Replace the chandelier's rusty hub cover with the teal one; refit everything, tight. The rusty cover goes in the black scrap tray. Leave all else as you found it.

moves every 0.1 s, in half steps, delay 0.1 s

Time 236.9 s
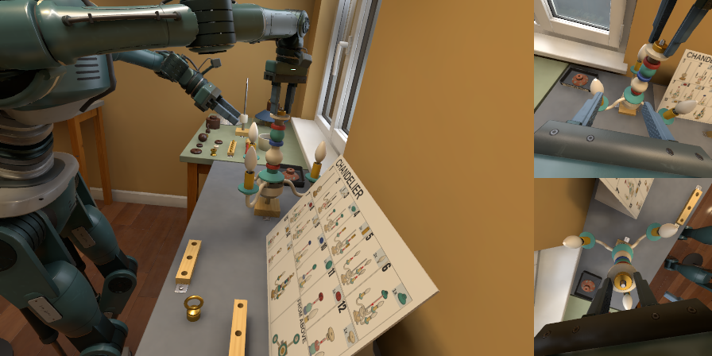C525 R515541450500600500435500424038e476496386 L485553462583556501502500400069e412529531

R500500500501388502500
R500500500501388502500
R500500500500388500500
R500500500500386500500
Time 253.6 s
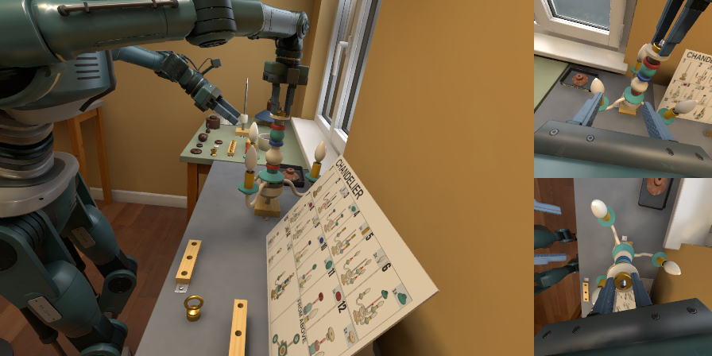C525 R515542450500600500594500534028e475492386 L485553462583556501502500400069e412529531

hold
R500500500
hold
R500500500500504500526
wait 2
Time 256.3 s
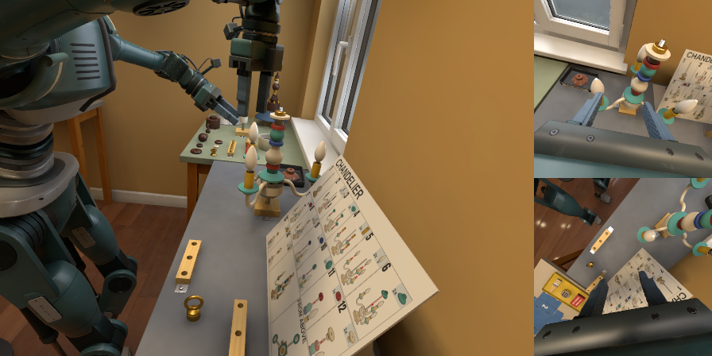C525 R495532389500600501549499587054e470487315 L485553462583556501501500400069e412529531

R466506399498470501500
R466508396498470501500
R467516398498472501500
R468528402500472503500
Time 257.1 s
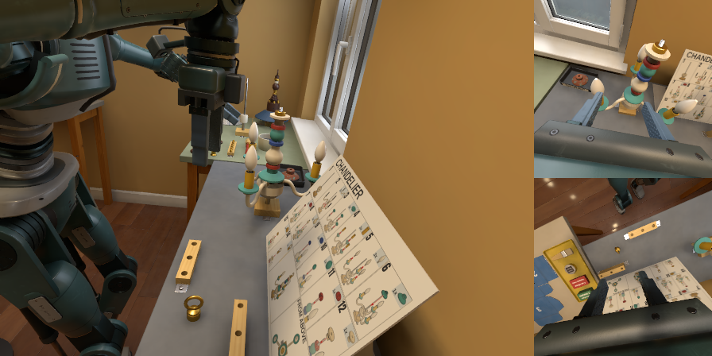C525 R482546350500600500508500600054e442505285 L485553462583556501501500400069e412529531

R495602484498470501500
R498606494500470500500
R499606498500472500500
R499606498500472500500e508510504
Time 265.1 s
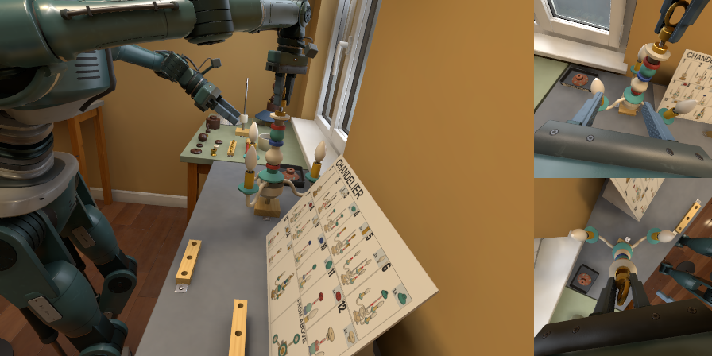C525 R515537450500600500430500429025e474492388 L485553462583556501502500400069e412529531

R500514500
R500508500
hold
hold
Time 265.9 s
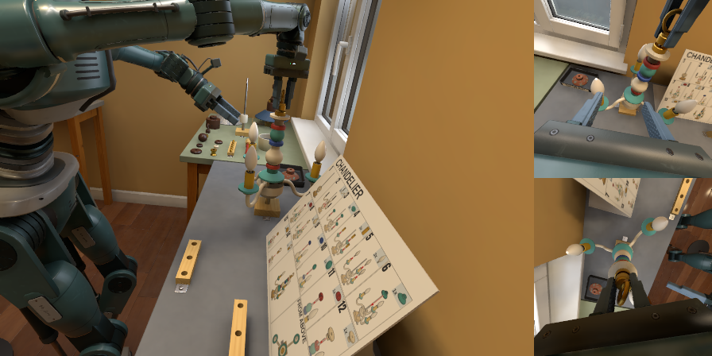C525 R515538450500600500405500470024e474493387 L485553462583556501502500400069e412529531

R501504502500606500500
R501504502500606500500
R501504502499606498500e496490498
R501504502499606498500
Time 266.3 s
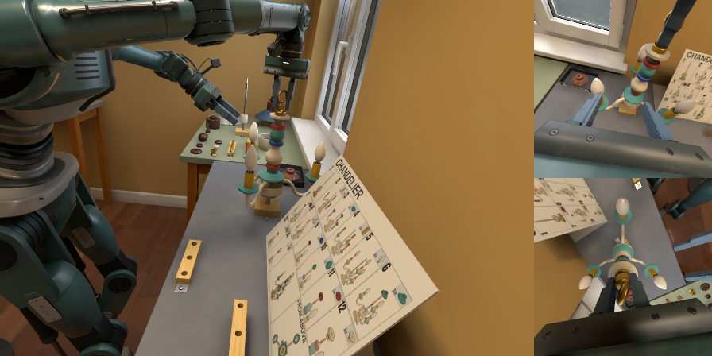C525 R515538450500600500411500545024e474492387 L485553462583556501502500400069e412529531

R501504502499606498500
R501504502499606498500
R500504500499604498500
R500504500500604500500
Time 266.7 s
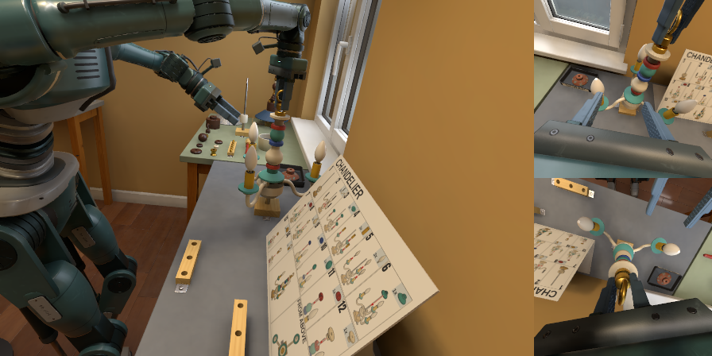C525 R515538450500600500467500594023e474491387 L485553462583556501502500400069e412529531

R500504500499606498500
R500504500499606498500
R500502500499604498500
R500502500499604498500
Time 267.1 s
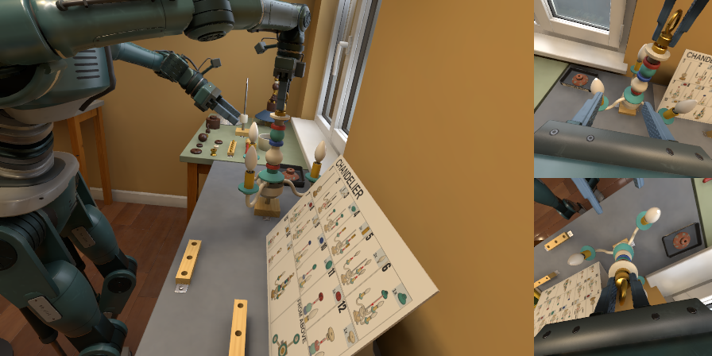C525 R515538450500600500541500591023e474490387 L485553462583556501502500400069e412529531

R500502500499606498500
R500502500499606498500
R501502502499604498500
R501502502499604498500
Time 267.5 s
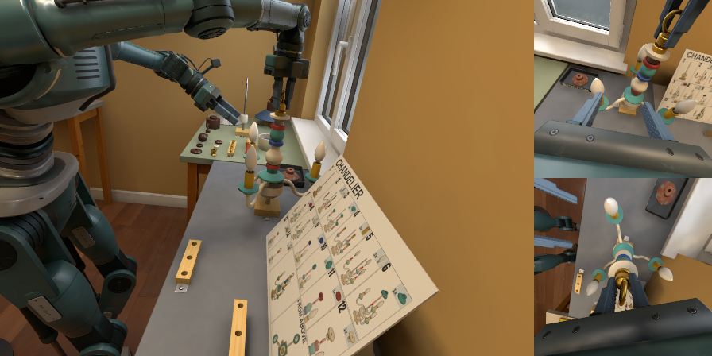C525 R515538450500600500593500536023e473489387 L485553462583556501502500400069e412529531

R501502502499604498500
R501502502500598500500
R501502502500562500500
R501502502500524500500
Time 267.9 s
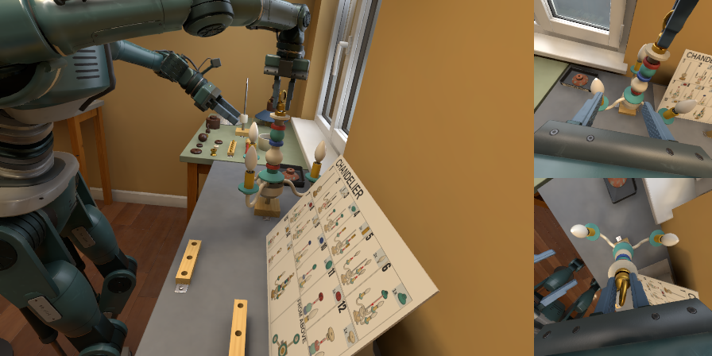C525 R515538450500600500596500472023e473488387 L485553462583556501502500400069e412529531

hold
hold
R501504502500500500523
hold
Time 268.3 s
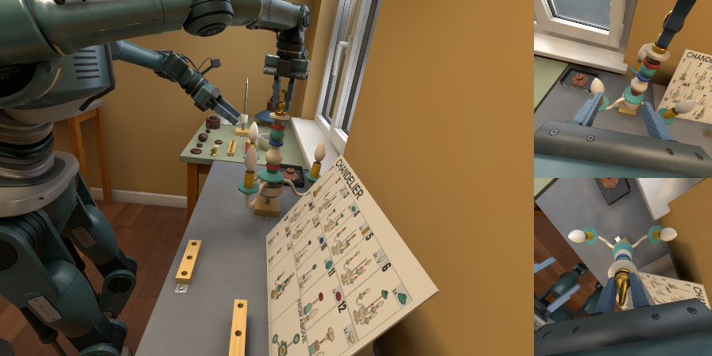C525 R515538450500600500596500471027e473488387 L485553462583556501502500400069e412529531

hold
R500498500
hold
hold
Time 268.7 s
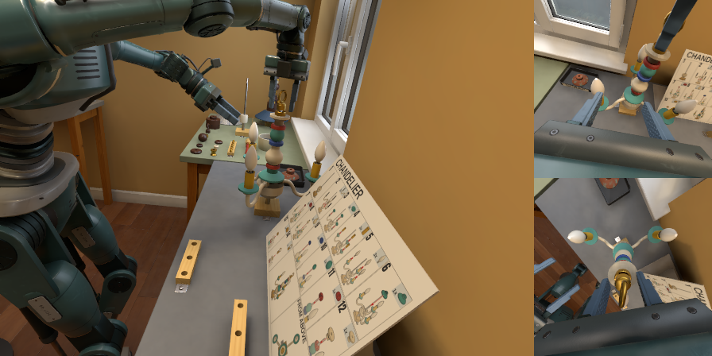C525 R515539450500600500596500471046e473488387 L485553462583556501502500400069e412529531

R500500500500492500500
R500500500500452500500
R500500500500412500500
R500500500500392500500
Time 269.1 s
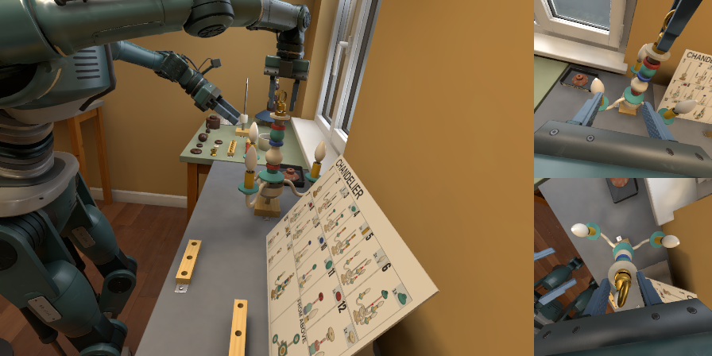C525 R515539450500600500599500513046e473489387 L485553462583556501502500400069e412529531

R500500500500388500500
R500500500500386500500
R500500500501386502500
R500500500501386502500
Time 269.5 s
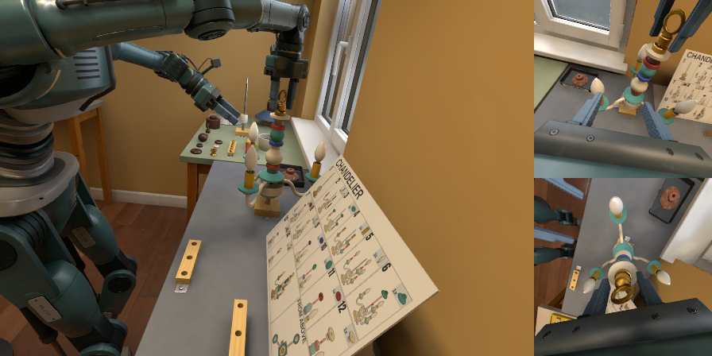C525 R515539450500600500565500576046e474490387 L485553462583556501502500400069e412529531

R500500500500386500500
R500500500500386500500
R500500500500386500500
R500500500500386500500
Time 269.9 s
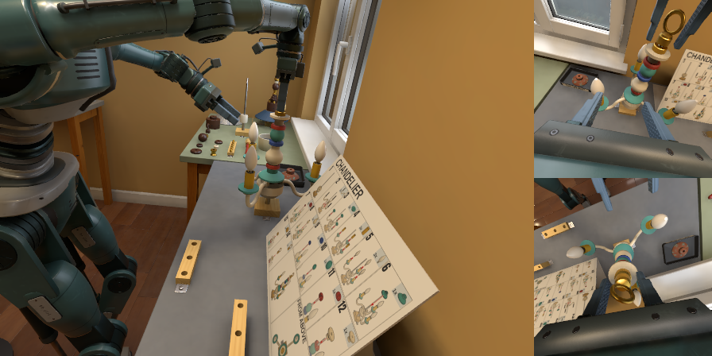C525 R515539450500600500487500599046e474491387 L485553462583556501502500400069e412529531

R502500499500388500500
R500500500501388502500
R500500500501386502500
R500500500500386500500
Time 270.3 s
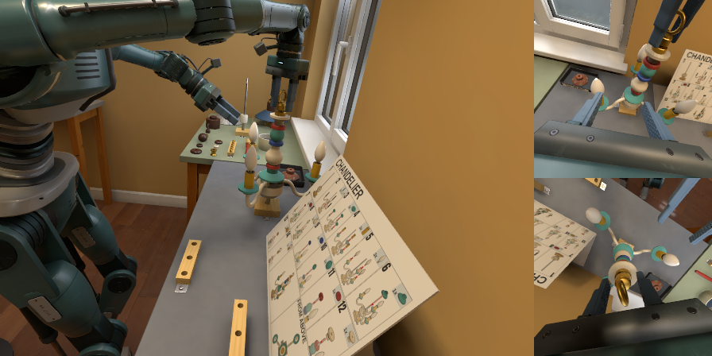C525 R515538450500600500418500558046e475492386 L485553462583556501502500400069e412529531

R500500500500386500500
R500500500500388500500
R500500500501388502500
R500500500498386501500
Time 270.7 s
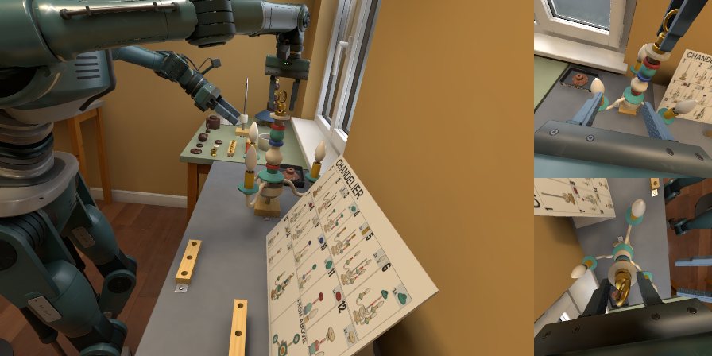C525 R515538450500600500402500479046e475493386 L485553462583556501502500400069e412529531

R500500500500386500500
R498500501501388502500
R502500499501388502500
R500500500500386500500
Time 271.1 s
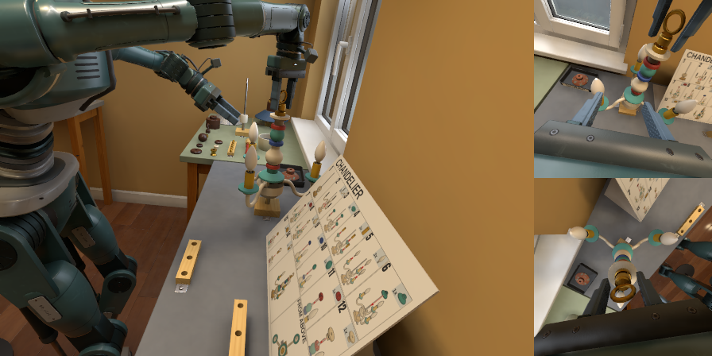C525 R515538450500600500449500414046e475494386 L485553462583556501502500400069e412529531

R500500500500386500500
R500500500498386501500
R500500500498386501500
R500498500501386502500
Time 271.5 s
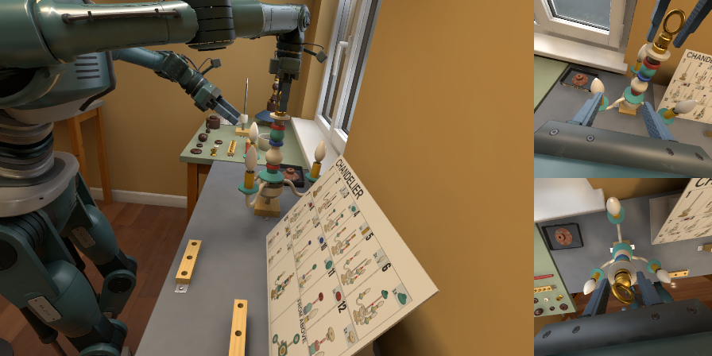C525 R515538450500600500530500405046e475494387 L485553462583556501502500400069e412529531

R500498500501394502500
R500500500500434500500
R500502500500474500500
hold
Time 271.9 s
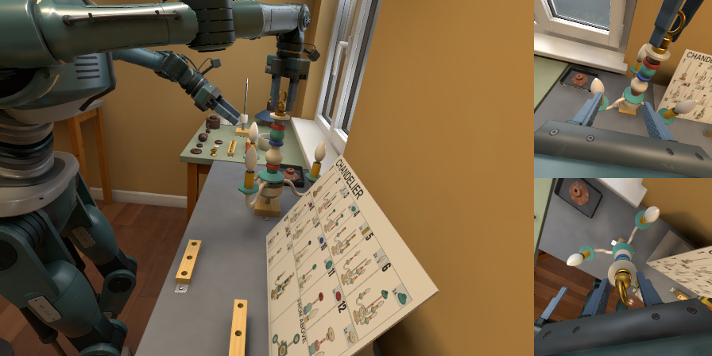C525 R515538450500600500573500432046e475495387 L485553462583556501502500400069e412529531

R500500500
R500500500500502500460
R500500500500502500460
R500500500500500500460
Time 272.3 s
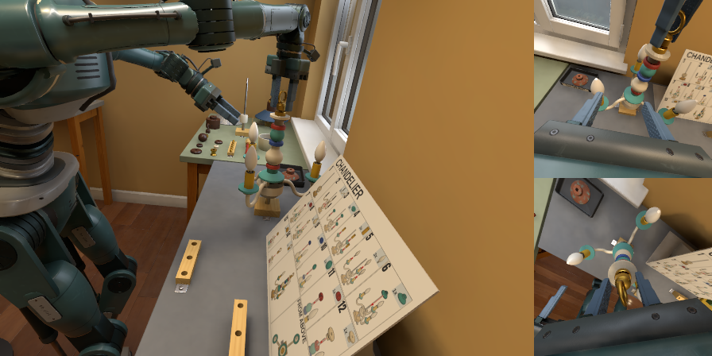C525 R515538450500600500572500431034e475495387 L485553462583556501502500400069e412529531

R500500500500500500466
hold
hold
R500500500500508500500
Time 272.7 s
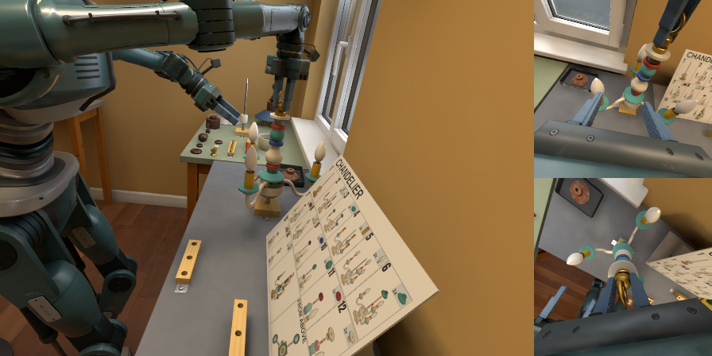C525 R515538450500600500573500431025e475495387 L485553462583556501502500400069e412529531

R500500500500546500500
R500500500499588498500e497490502
R500500500499608498500
R500500500499612498500
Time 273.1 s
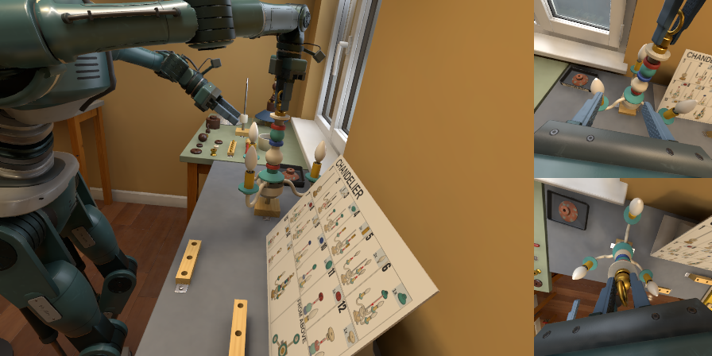C525 R515538450500600500528500404025e475494387 L485553462583556501502500400069e412529531

R500500500499614498500
R500500500499614498500
R500500500499614498500
R500500500499612498500
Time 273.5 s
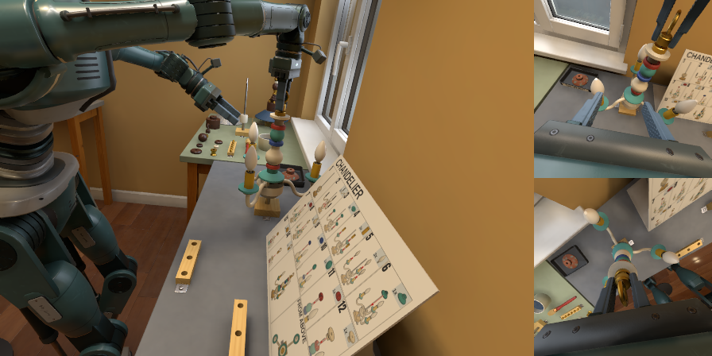C525 R515538450500600501448500415025e475493386 L485553462583556501502500400069e412529531

R500500500499612498500
R500500500499614498500
R500500500499614498500
R500500500500614500500
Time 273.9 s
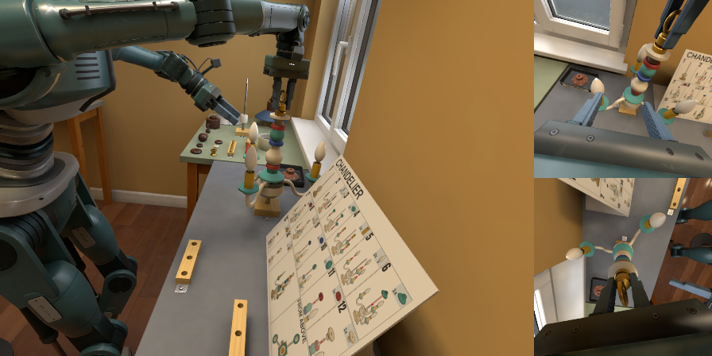C525 R515538450500600500402500480025e475492386 L485553462583556501502500400069e412529531

R500500500500614500500
R500500500499614498500
R500500500499614498500
R500500500499614498500
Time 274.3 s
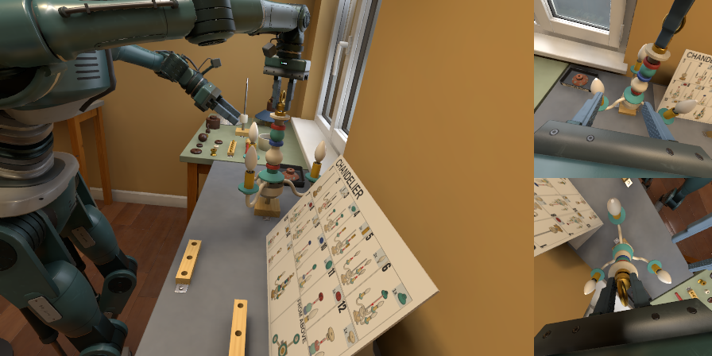C525 R515538450500600500420500559025e474492386 L485553462583556501502500400069e412529531

R500500500499612498500
R500500500499612498500
R500500500499614498500
R500500500499614498500
